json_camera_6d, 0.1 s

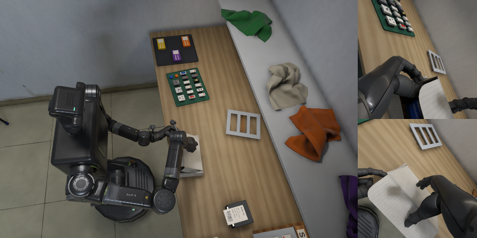R 31 164 1347, -27 53 80, 89 -17 42, 91, tips 15 -5 125, 24 100 126, 7 101 126, -10 40 66, -21 39 60. L 8 99 1444, 94 34 4, -22 68 -70, 3, tips 15 -36 125, 23 -52 124, 6 -56 126, -10 -42 57, -22 -41 52. Base. Camera 2234, 3 -47 -88
{"right": {"position": [0.031, 0.164, 1.347], "rotation": [-0.361, -0.827, 0.430, 0.892, -0.172, 0.419], "gripper": 0.091, "thumb": [0.015, -0.005, 0.125], "index": [0.024, 0.100, 0.126], "middle": [0.007, 0.101, 0.126], "ring": [-0.010, 0.040, 0.066], "little": [-0.021, 0.039, 0.060]}, "left": {"position": [0.008, 0.099, 1.444], "rotation": [0.267, -0.648, -0.713, -0.216, 0.681, -0.700], "gripper": 0.003, "thumb": [0.015, -0.036, 0.125], "index": [0.023, -0.052, 0.124], "middle": [0.006, -0.056, 0.126], "ring": [-0.010, -0.042, 0.057], "little": [-0.022, -0.041, 0.052]}, "base": [0.000, 0.000, 0.000]}

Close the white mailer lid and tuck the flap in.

{"right": {"position": [0.026, 0.175, 1.358], "rotation": [-0.345, -0.830, 0.438, 0.903, -0.165, 0.398], "gripper": 0.089, "thumb": [0.015, -0.004, 0.125], "index": [0.024, 0.098, 0.125], "middle": [0.007, 0.100, 0.126], "ring": [-0.010, 0.039, 0.066], "little": [-0.021, 0.039, 0.060]}, "left": {"position": [0.009, 0.098, 1.446], "rotation": [0.267, -0.649, -0.712, -0.219, 0.679, -0.701], "gripper": 0.006, "thumb": [0.015, -0.035, 0.124], "index": [0.023, -0.055, 0.124], "middle": [0.006, -0.057, 0.126], "ring": [-0.010, -0.042, 0.057], "little": [-0.022, -0.041, 0.051]}, "base": [0.000, 0.000, 0.000]}
